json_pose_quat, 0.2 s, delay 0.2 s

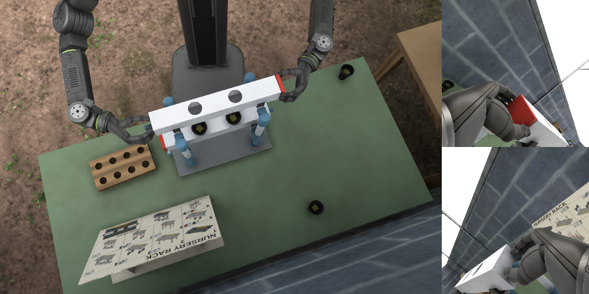R 589 -154 348, -27 96 0, 96 27 0, 24, tips 12 20 104, 18 57 105, 3 57 105, -10 58 102, -23 60 92. L 479 234 347, 26 -96 10, -96 -26 -3, 49, tips 13 -11 105, 18 -73 105, 4 -73 105, -10 -73 102, -23 -69 92. Base. Camera 881 44 1215, -25 1 -97, 4 100 0
{"right": {"position": [0.589, -0.154, 0.348], "rotation": [0.563, -0.428, -0.564, -0.426], "gripper": 0.024, "thumb": [0.012, 0.020, 0.104], "index": [0.018, 0.057, 0.105], "middle": [0.003, 0.057, 0.105], "ring": [-0.010, 0.058, 0.102], "little": [-0.023, 0.060, 0.092]}, "left": {"position": [0.479, 0.234, 0.347], "rotation": [0.443, 0.527, -0.417, 0.594], "gripper": 0.049, "thumb": [0.013, -0.011, 0.105], "index": [0.018, -0.073, 0.105], "middle": [0.004, -0.073, 0.105], "ring": [-0.010, -0.073, 0.102], "little": [-0.023, -0.069, 0.092]}, "base": [0.000, 0.000, 0.000]}

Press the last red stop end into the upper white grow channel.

{"right": {"position": [0.585, -0.140, 0.347], "rotation": [0.563, -0.427, -0.567, -0.423], "gripper": 0.003, "thumb": [0.014, 0.038, 0.099], "index": [0.018, 0.049, 0.103], "middle": [0.003, 0.053, 0.104], "ring": [-0.011, 0.059, 0.102]}, "left": {"position": [0.482, 0.218, 0.347], "rotation": [0.445, 0.525, -0.419, 0.592], "gripper": 0.034, "thumb": [0.017, -0.060, 0.083], "index": [0.017, -0.044, 0.100], "middle": [0.004, -0.055, 0.102], "ring": [-0.010, -0.065, 0.101], "little": [-0.023, -0.068, 0.092]}}
